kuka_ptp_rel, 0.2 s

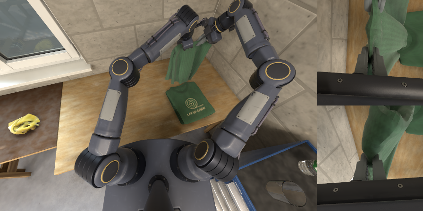R joints 29 53 64 44 -42 80 -103, 675 -261 1175, 33 45 -83, -85 -23 -47, 8. L joints -23 76 72 35 -97 79 -26, 653 -180 1172, 52 -21 -83, -85 -24 -47, 7. Torso joints 589. Base. Head -2 61. Camera 40 -5 1585, 48 -2 -88, -4 -100 0

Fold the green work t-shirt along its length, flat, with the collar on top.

R: PTP_REL {A1 1.41, A2 -0.84, A3 0.22, A4 0.98, A5 -0.04, A6 -0.13, A7 0.25}
R: GRIP(5.8)
L: PTP_REL {A1 -1.85, A2 0.57, A3 -0.02, A4 -2.34, A5 0.14, A6 0.03, A7 -1.24}
L: GRIP(4.0)
SET_torso({t1 -1.2})
SET_base({forward 0.0, left 0.0, turn_left 0.99})
